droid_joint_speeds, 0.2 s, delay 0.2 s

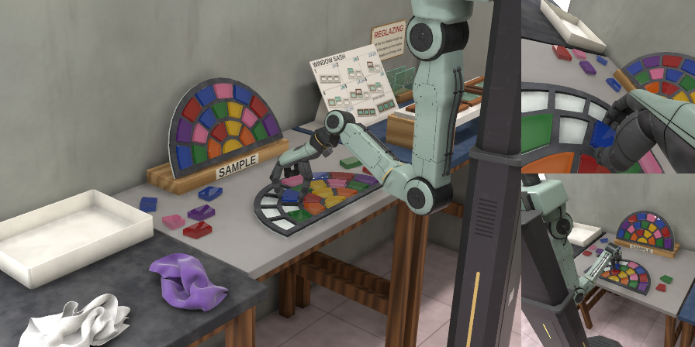R joints 19 -9 123 21 -81 -31, 490 -44 34, 4 2 -100, 97 25 4, 42, tips 20 24 148, 31 85 150, 8 85 150, -13 52 68. Torso joints 646. Base. Camera -467 1706 927, 48 -79 -39, -85 -52 1

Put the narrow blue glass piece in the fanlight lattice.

[0.01, 0.00, 0.01, 0.00, -0.01, 0.00, 0.76, 0.000, 0.000, 0.000, 0.000, 0.000, 0.000, 0.000, 0.000, 0.000, 0.000, 0.000, 0.000, 0.000, 0.000, 0.000, 0.00]
